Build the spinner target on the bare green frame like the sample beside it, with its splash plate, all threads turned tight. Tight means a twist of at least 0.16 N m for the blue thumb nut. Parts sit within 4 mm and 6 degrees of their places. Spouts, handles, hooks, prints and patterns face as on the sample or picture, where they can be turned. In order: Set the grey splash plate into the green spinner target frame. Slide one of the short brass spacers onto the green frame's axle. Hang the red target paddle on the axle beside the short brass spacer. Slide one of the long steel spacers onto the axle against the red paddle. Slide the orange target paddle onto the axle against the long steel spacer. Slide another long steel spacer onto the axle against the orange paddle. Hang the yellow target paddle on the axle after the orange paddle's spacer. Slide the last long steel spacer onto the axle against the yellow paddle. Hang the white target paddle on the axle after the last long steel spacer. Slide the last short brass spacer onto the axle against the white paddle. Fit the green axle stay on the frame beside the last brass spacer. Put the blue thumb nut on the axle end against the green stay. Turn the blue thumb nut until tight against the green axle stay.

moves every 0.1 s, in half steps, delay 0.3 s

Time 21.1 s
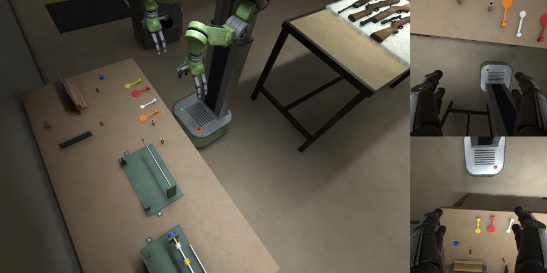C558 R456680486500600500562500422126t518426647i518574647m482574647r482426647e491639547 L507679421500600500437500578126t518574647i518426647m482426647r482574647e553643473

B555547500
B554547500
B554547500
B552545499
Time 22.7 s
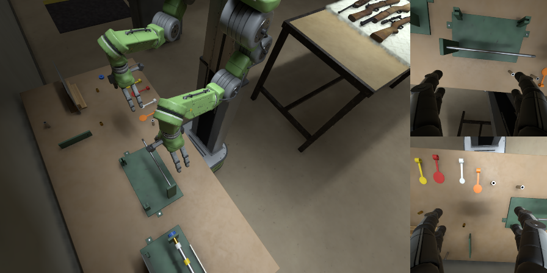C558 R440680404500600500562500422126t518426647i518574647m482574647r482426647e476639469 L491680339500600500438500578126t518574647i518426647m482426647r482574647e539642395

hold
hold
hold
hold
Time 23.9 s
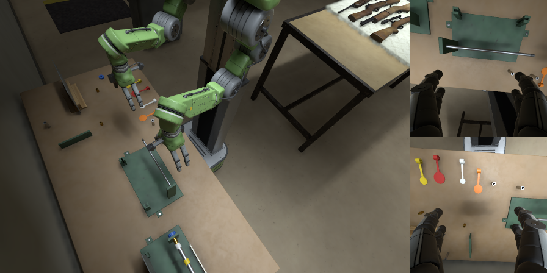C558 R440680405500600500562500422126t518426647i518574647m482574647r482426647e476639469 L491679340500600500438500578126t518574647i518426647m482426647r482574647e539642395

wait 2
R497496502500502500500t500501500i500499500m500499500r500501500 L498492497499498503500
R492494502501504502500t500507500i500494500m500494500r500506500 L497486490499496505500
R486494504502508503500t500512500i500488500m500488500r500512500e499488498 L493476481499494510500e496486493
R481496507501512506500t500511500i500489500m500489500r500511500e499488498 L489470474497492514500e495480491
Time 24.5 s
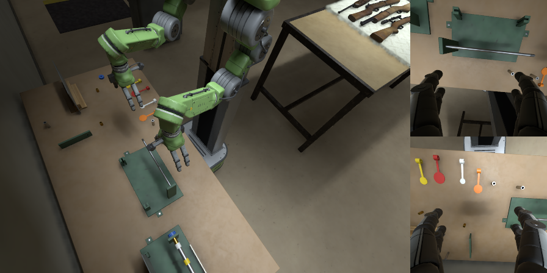C558 R440680404500600500562500422126t518426647i518574647m482574647r482426647e476638469 L491679340500600500438500578126t518574647i518426647m482426647r482574647e538642395

R475496508502516508500t500509499i500490499m500490499r500510499 L488462465494488518500e496478489
R470494509502518508500t500506500i500489500m500489500r500511500 L491458459494486520500e494478487
R467494508502518508500t500505500i500489500m500489500r500511500 L494456452494486520500
R467494508502518508500t500505500i500488500m500488500r500512500 L499456452494486520500
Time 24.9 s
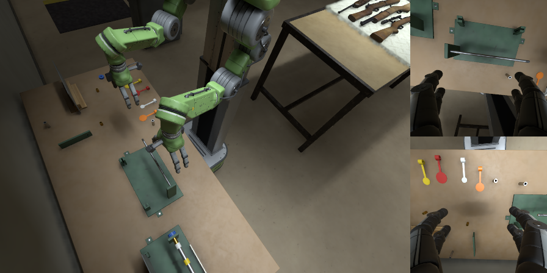C558 R436679405497600501557503418106t518439647i518561647m482561647r482439647e476637468 L489674335492600498434496575126t518574647i518426647m482426647r482574647e537639393

R468494510504518507500t500507500i500489497m500489497r500511497 L502456452494484520500
R468494510504520507500t500508500i500489492m500489492r500511492 L509456453493482519500
R468496510502520508500t500508500i500487486m500487486r500513486 L514458454491482517500
R468496510502518508500t500509496i500488487m500488487r500512487 L521460454493482516500
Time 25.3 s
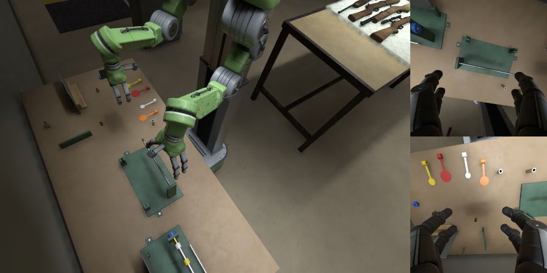C558 R429678407493600504545507411085t518446647i518547647m482547647r482453647e474636466 L487666325478597493428489568126t518574647i518426647m482426647r482574647e536636389

R468496512501518506500t500509493i500489492m500489492r500511492 L526462454493482516500
R468494512501520506500t500509490i500490497m500490497r500510497 L529464455493482516500
R470496511501520506500t500512488i500490499m500490499r500510499 L534468456492480514500
R468496512501520506500t500510491i500494500m500494500r500506500 L540470457494478513500
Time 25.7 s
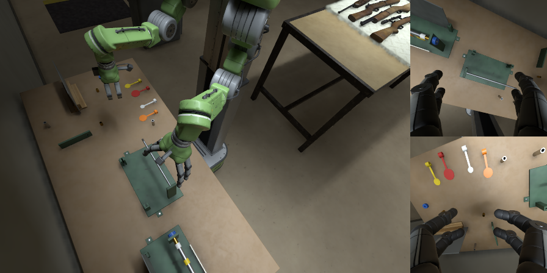C558 R422677408489599508533511406057t518458645i518531632m482531632r482469632e472635464 L490657314468594485421482559126t518574647i518426647m482426647r482574647e536635386

R468496512501520506500t500508495i500495500m500495500r500505500 L545474459495478510500e507502489
R468496512501520506500t500506499i500497500m500497500r500503500 L547476462495478510500e509504488
R468498512500520504500t500505500 L552480466495478510500e509504492
R468498512500520504500t500507500e491498494 L553484468496478509500e509504492
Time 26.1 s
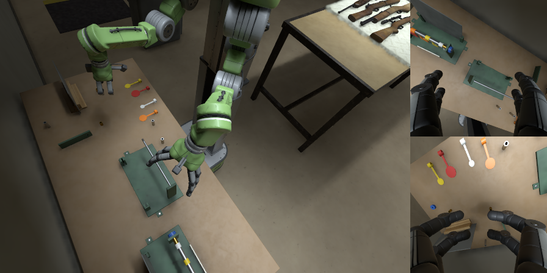C558 R416677410487599510520513403035t518470632i518521631m482521631r482479631e470635463 L496652306462590478416477550126t518574647i518426647m482426647r482574647e537634384

R469498514500518504500t500503499i500497499m500497499r500503499e485498490 L557488470495478508500e506500494
R469498514500518504500t500506497i500491496m500491496r500509496e492498495 L559492474497478507500e511506496
R469500514499520503500t500500499i500499500m500499500r500501500 L562496479497478507500
R468500512499520503500t500502501i500502501m500502501r500498501 L563498481499476505500
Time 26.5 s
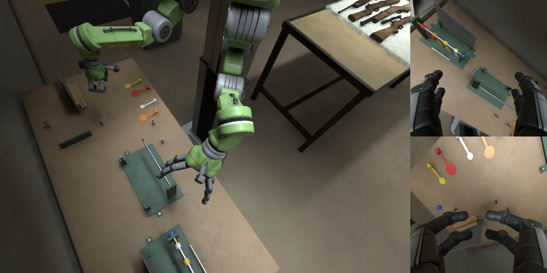C558 R409676413485598513504514401024t518479631i518519631m482519631r482481631e467635461 L507647297460586468411471536126t518574647i518426647m482426647r482574647e540635382

R466500513499520503500 L563500485499476505500
R467502515499520503500 L564504487500478504500
R469502514498518501500 L565508491500478504500
R469504514498518501500i500501500m500501500r500499500 L564510494500476504500
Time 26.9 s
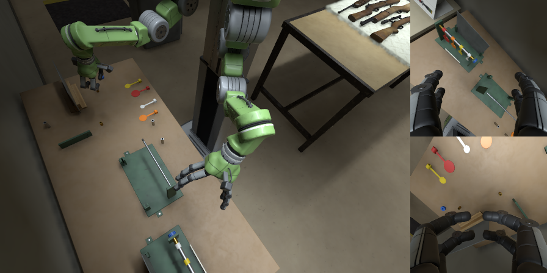C558 R402676415485598515490514401019t518481630i518516630m482516630r482484630e463633459 L520647291461583461408467521126t518574647i518426647m482426647r482574647e542636381

R469502514498518501500 L564512498502476503500
R469504514497518499500 L566514500502478503500
R467504515497520499500 L565516503502478503500
R467504515497518499500 L562520507502478503500
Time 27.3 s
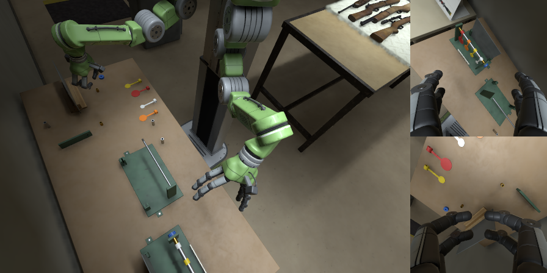C558 R396677418487598516478513403019t518482631i518517630m482517630r482483630e460633458 L531648289464582456407464508126t518574647i518426647m482426647r482574647e543636382

R467504515497518499500 L562520509504478502500
R470504516496518498500 L561520512504478502500
R470506516495518499500 L560522515504478502500
R470506516493518497500 L560526518504478502500
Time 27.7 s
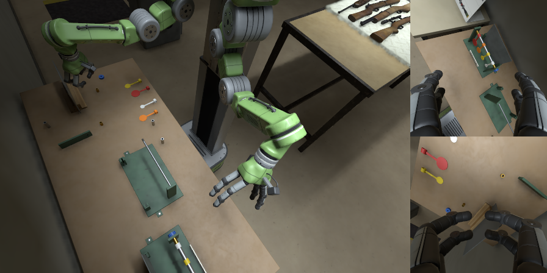C558 R389678420490598516465512407020t518482631i518518631m482518631r482482631e455632456 L545652289469582452408461493126t518574647i518426647m482426647r482574647e545637384

R469506514493518497500 L557528521507478503500
R467504515493516497500 L556528522507478503500
R468506517493516497500 L555528525507480503500
R468506517492518495500 L552528527505480504500
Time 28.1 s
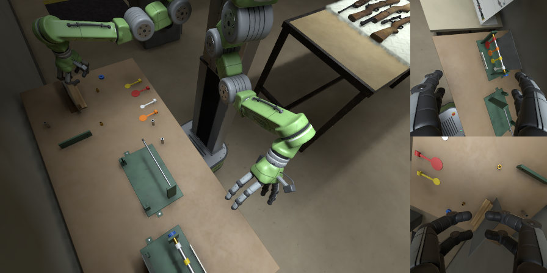C558 R382680423495599514452510413020t518482631i518518631m482518631r482482631e449630456 L559658292475583450412459476126t518574647i518426647m482426647r482574647e546639387

R468506517492518495500 L547528528505480504500
R470504516491516494500 L539524526505484501500
R471504518491516494500 L527518518504488500500
R469504519490516495500 L517510513503492501500
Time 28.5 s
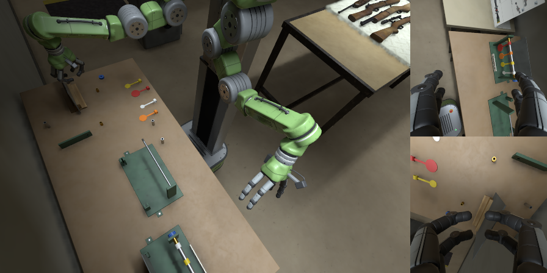C558 R375681426499600509442507419020t518482631i518518631m482518631r482482631e442628456 L569664297480585451418458462126t518574647i518426647m482426647r482574647e546640389

R470506516490516495500
R470506516490516495500
R473510517489516493500
R474512518487516494500 L501500502
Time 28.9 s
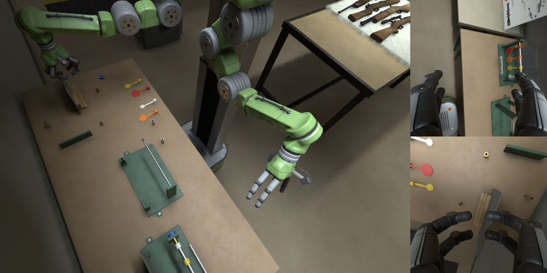C558 R369682429505600503434505425020t518482631i518518631m482518631r482482631e436626457 L575667300483586451422458454126t518574647i518426647m482426647r482574647e546640391

R474512518487514494500
R474512518488514496500
R473512517488514496500
R477512516487514494500
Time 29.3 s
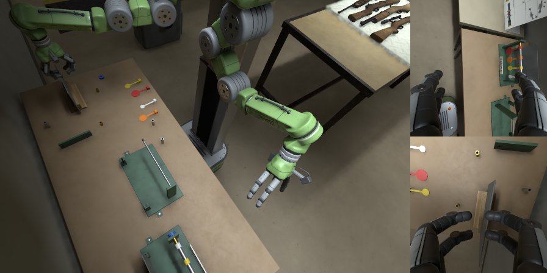C558 R363685432510599494426503433020t518482631i518518631m482518631r482482631e430624460 L575667300483586451421458454126t518574647i518426647m482426647r482574647e546640391

R479508515487512494500
R483506515488510496500
R487504510492508498500
R494502506
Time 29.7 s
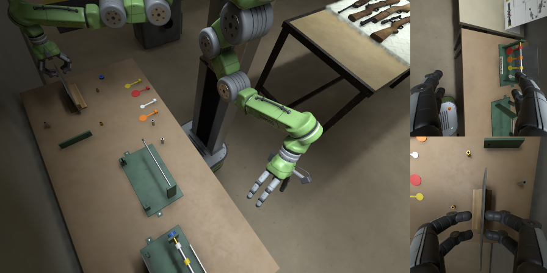C558 R358687435513598484420501440020t518482631i518518631m482518631r482482631e424623463 L575667300483586451421458454126t518574647i518426647m482426647r482574647e546640391

R499500503
hold
hold
hold
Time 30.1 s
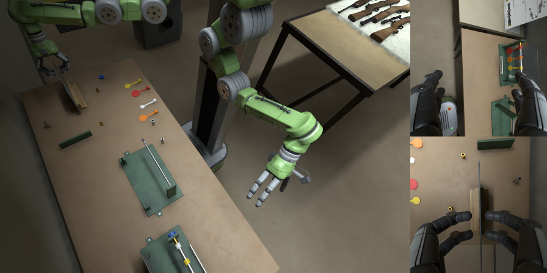C558 R355688436514597479417500444020t518482631i518518631m482518631r482482631e422623464 L574667300483586451421458454126t518574647i518426647m482426647r482574647e546640391

R501500502
hold
hold
hold
hold
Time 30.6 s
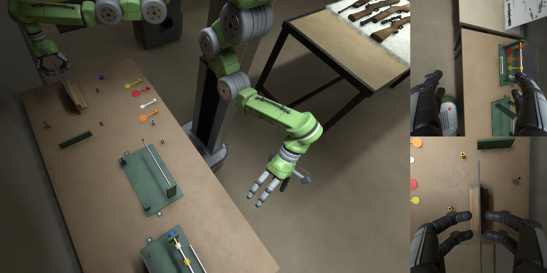C558 R355688436514597479417500444020t518482631i518518631m482518631r482482631e422623464 L575667300483586451421458454126t518574647i518426647m482426647r482574647e546640391

hold
R502500499 L503502501
L503504501
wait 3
R503506501
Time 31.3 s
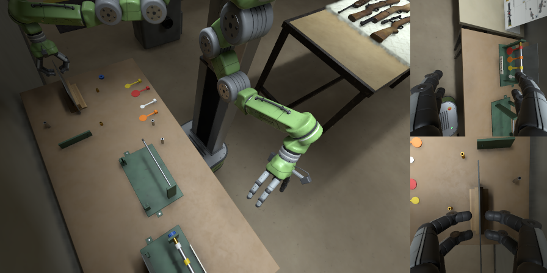C558 R355689436514597479417500444020t518482631i518518631m482518631r482482631e422623464 L575668300483586451421458454126t518574647i518426647m482426647r482574647e546640391

R503516498497500499500
R503530498
R501542497
R502554499
R502556499
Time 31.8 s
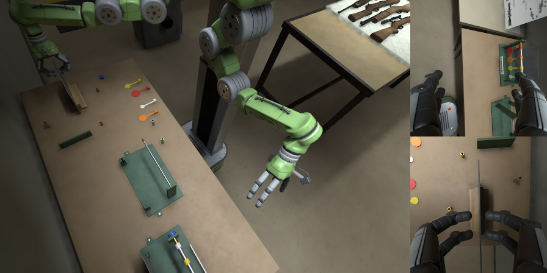C558 R355691436515596478417500444020t518482631i518518631m482518631r482482631e422624464 L575668300483586451421458454126t518574647i518426647m482426647r482574647e546640391

R503546501
R503532501
R501516502
R503508501
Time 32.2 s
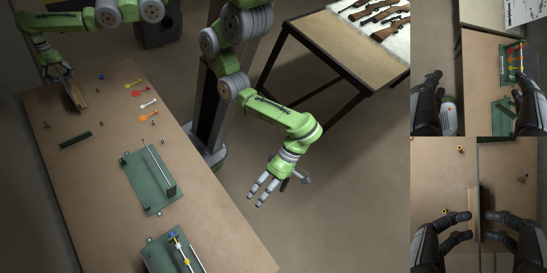C558 R355702435515596478417500444020t518482631i518518631m482518631r482482631e420628464 L575668300483586451421458454126t518574647i518426647m482426647r482574647e546640391

hold
R503500501
hold
Rt500506500i500495500m500495500r500505500
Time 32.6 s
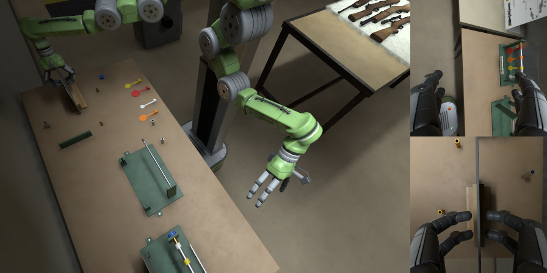C558 R355706435515596478417500444020t518482631i518518631m482518631r482482631e420628464 L575668300483586451421458454126t518574647i518426647m482426647r482574647e546640391

hold
Ri500495500m500495500r500505500
Rt500503500i500495500m500495500r500505500
Rt500503500i500495500m500495500r500505500
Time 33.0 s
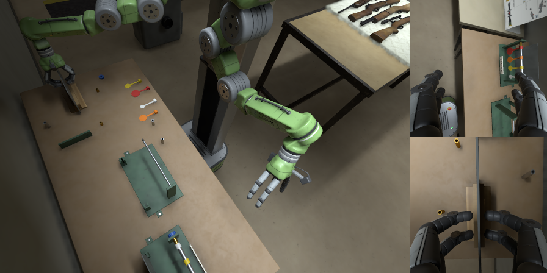C558 R355706435515596478417500444012t518487631i518515631m482515631r482485631e420628464 L575668300483586451421458454126t518574647i518426647m482426647r482574647e546640391

Rt500503500i500495500m500495500r500505500
Rt500504500i500495500m500495500r500505500
Rt500504500i500495500m500495500r500505500
Rt500500499i500499499m500499499r500501499
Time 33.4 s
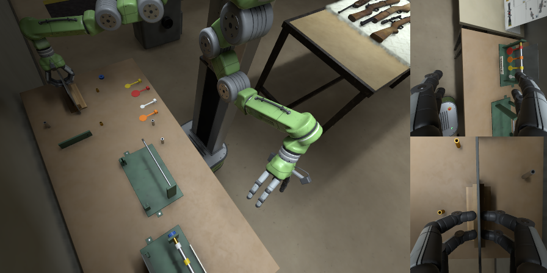C558 R355706435515596478417500444004t518490631i518510631m482510631r482490631e420628464 L575668300483586451421458454126t518574647i518426647m482426647r482574647e546640391

R503496501t500507494i500488492m500488492r500512492
R503490501t500514488i500478482m500478482r500522482
R500478500t500519484i500472475m500472475r500528475
R498460501t500518486i500473476
R501442502m500473476
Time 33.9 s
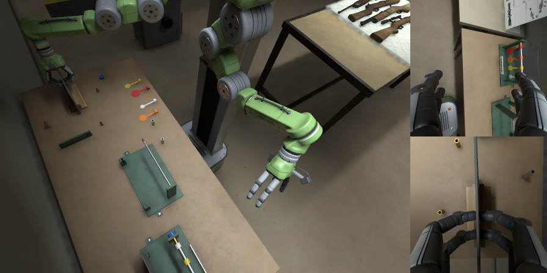C558 R355706435515596478417500444000t518492630i518507631m482507631r482492631e420628464 L575668300483586451421458454126t518574647i518426647m482426647r482574647e546640391

R504436502t500517486
R503430501
R501442502 L504500500
R500458500
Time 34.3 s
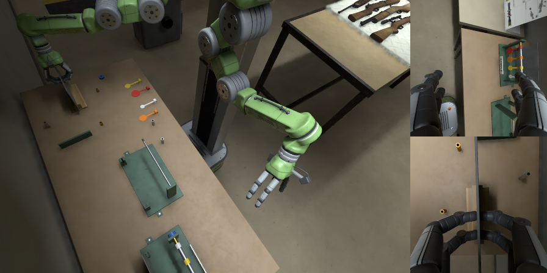C558 R355699435515596478417500444000t518493630i518507630m482507630r482493630e422626464 L574667300483586451421458454126t518574647i518426647m482426647r482574647e546640391

R501478502
hold
hold
hold
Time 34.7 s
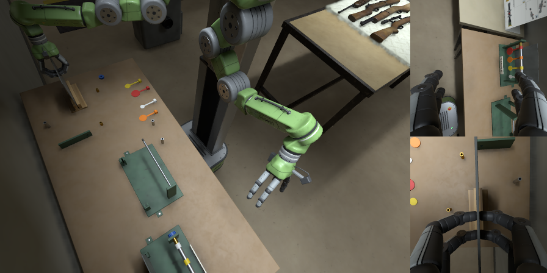C558 R355690436514596478417500444000t518493630i518507630m482507630r482493630e422623464 L575668300483586451421458454126t518574647i518426647m482426647r482574647e546640391

hold
B499503500
R503492501 B496511500
B490522500
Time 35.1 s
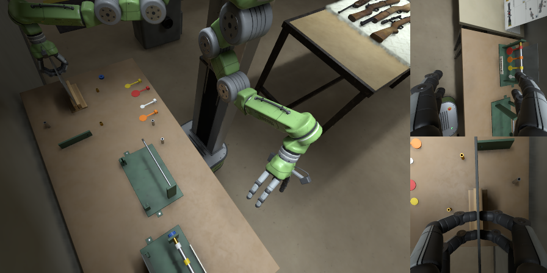C558 R355689435515596478417500444000t518493630i518507630m482507630r482493630e422622464 L574667300483586451421458454126t518574647i518426647m482426647r482574647e546640391

B485535500
B480545500
B477554501
B475559501
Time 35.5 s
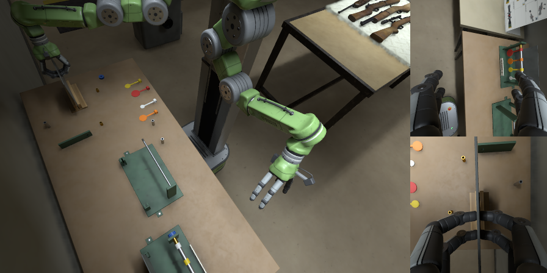C558 R361690432515596477417500444000t518493630i518507630m482507630r482493630e430622460 L580667297484586451421459454126t518574647i518426647m482426647r482574647e554640386

B474562500
B474561500
B475558500
B477553500
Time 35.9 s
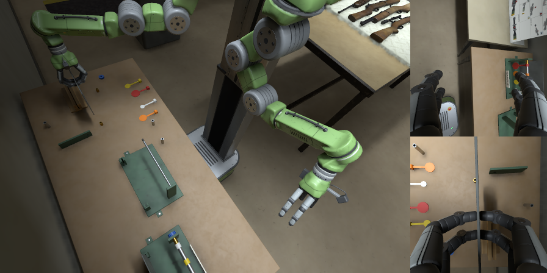C558 R386689419514596478417499444000t518493630i518507630m482507630r482493630e452622448 L605668283483586451422458454126t518574647i518426647m482426647r482574647e576640374

B480546500
B484536500
B490525501
B495512500
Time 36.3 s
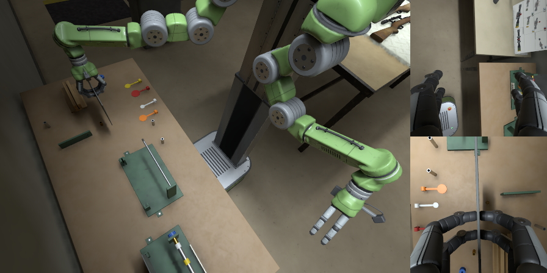C558 R407689407515596478417500444000t518493630i518507630m482507630r482493630e473622436 L626668272483586451422458454126t518574647i518426647m482426647r482574647e597640363

hold
hold
hold
hold
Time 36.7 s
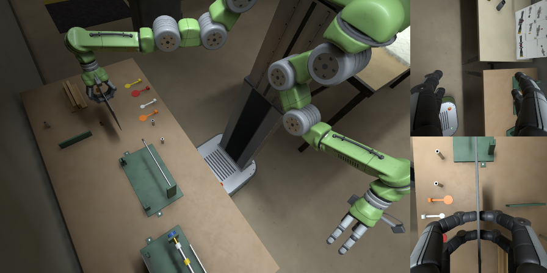C558 R414688403514597478417499444000t518493630i518507630m482507630r482493630e479622433 L634668268483586452422458454126t518574647i518426647m482426647r482574647e603640360

hold
hold
hold
Rt500517487i500472475m500472475
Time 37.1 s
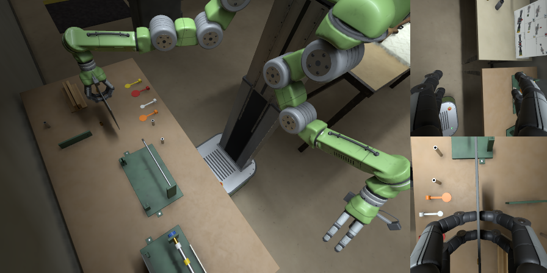C558 R412690405515596478417500444000t518493630i518507630m482507630r482493630e479622433 L631667269483586451421459454126t518574647i518426647m482426647r482574647e603640360

hold
hold
R502488499
R508482490
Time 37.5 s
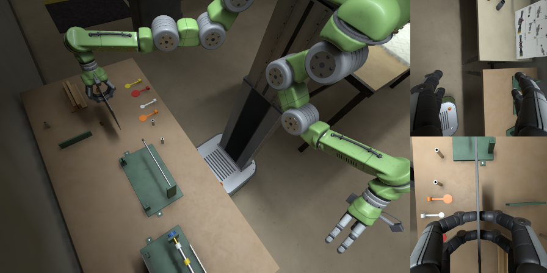C558 R413689404515596478417500444000t518493630i518507630m482507630r482493630e479622433 L633668269483586451422458454126t518574647i518426647m482426647r482574647e603640360

R518474473
R529470452
R538470428
R546476409500502500500
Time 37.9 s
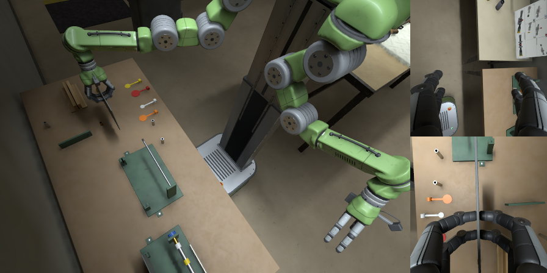C558 R413687402515596478417500444000t518493630i518507630m482507630r482493630e480622432 L632667269483586451421458454126t518574647i518426647m482426647r482574647e603640360

R549480403
R549484400
R550486402
R550490402
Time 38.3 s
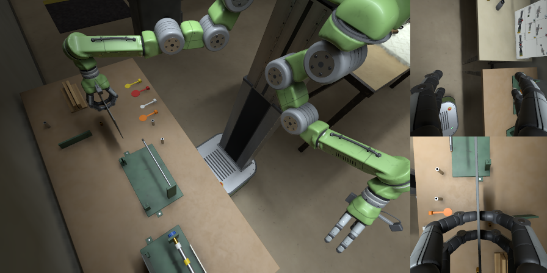C558 R421684385514596478417500445000t518493630i518507630m482507630r482493630e485621425 L632668269483586451421458454126t518574647i518426647m482426647r482574647e603640360

R550492402
R549492400
R550496402e511502452 Le500498500
R550498402e509500450
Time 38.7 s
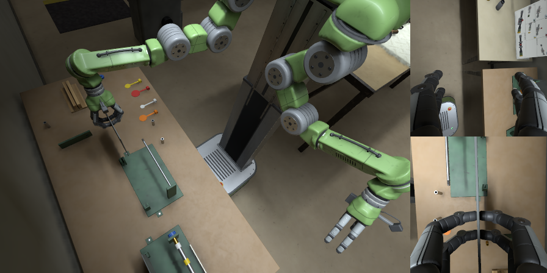C558 R430683367514597478417500445000t518493630i518507630m482507630r482493630e489620419 L632668269483586451421458454126t518574647i518426647m482426647r482574647e603640360

R549500403
R547502404498502501500
R547508408
R544514415
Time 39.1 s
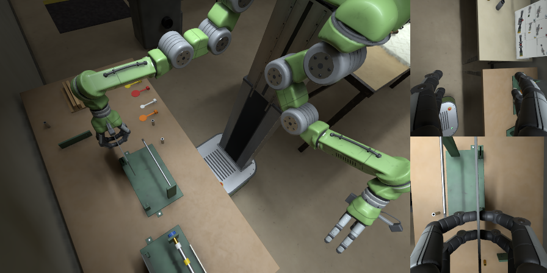C558 R440684345515596478417500445000t518493630i518507630m482507630r482493630e491620409 L632668269483586451422458454126t518574647i518426647m482426647r482574647e603640360

R537516429
R527518448
R514510473
R505504492
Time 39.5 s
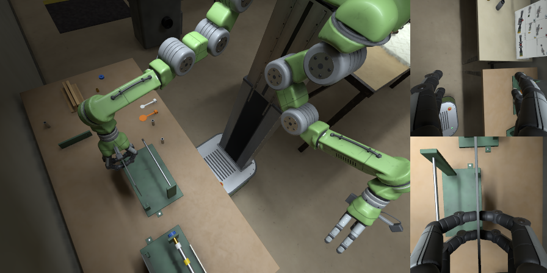C558 R449687326514596478416500445000t518493630i518507630m482507630r482493630e493618398 L632668269483586451422458454126t518574647i518426647m482426647r482574647e603640360

R501498502t500516488i500472474r500528475
Re498514497
hold
hold
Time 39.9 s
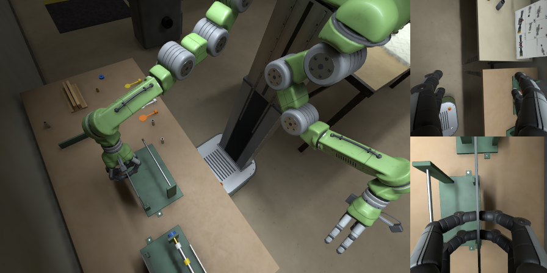C558 R452691320514596478416500445000t518493630i518507630m482507630r482493630e493617393 L632668268483586451422458454126t518574647i518426647m482426647r482574647e603640360

R501494502
hold
hold
hold
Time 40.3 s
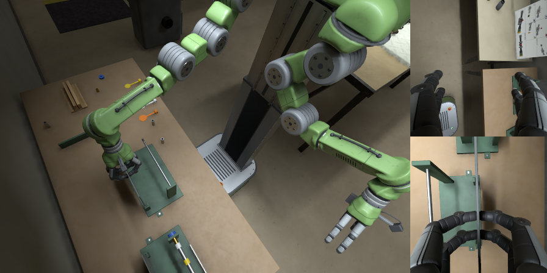C558 R452691320514596477416499445000t518493630i518507630m482507630r482493630e493618393 L632668269483586451422458454126t518574647i518426647m482426647r482574647e603640360

hold
hold
R501490506
R501488509e498504501 Le500498500
R500488507
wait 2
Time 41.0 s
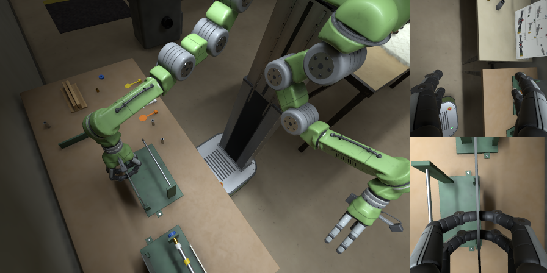C558 R452691320514596477416499445000t518493630i518507630m482507630r482493630e493619393 L632668269483586451422458454126t518574647i518426647m482426647r482574647e603640360

hold
hold
R505494504
R507494503
